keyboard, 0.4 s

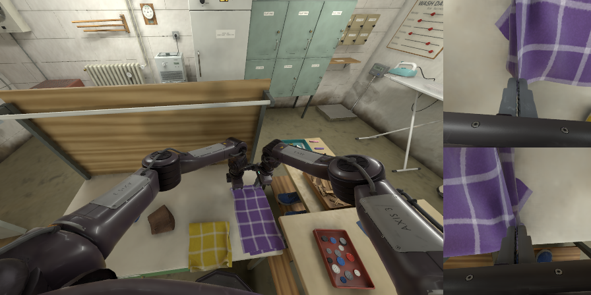R 191 709 429, -15 99 -1, -13 -1 99, 2. L 67 692 400, 0 100 1, 13 1 -99, 2. Base. Head 9 45. Camera 1551, 0 71 71, 100 0 0

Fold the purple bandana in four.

R> a1 f14 w7 k1 j2 L> a2 f10 w5
